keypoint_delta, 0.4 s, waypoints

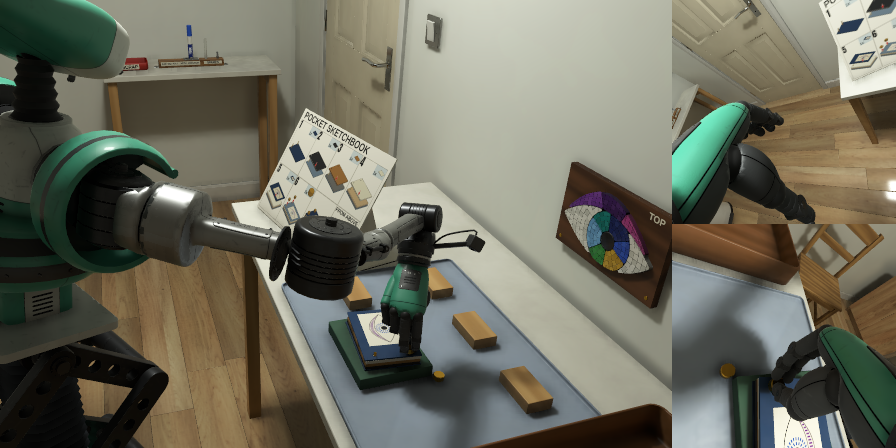R 158 697 922, 2 100 1, -26 2 -96, 3, tips 14 40 122, 23 55 124, 6 60 124, -10 42 56, -22 41 51. L -552 385 1505, 0 100 0, -69 0 -72, 96, tips 15 12 123, 21 -106 124, 4 -106 125, -13 -107 122, -28 -104 102. Base. Camera 771, 2 45 89, 100 -3 0

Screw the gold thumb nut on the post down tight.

R499510501508500488488500514t503520491i499493497m500489495r500499501l500500500 L502499500499500499499501499 B500500500
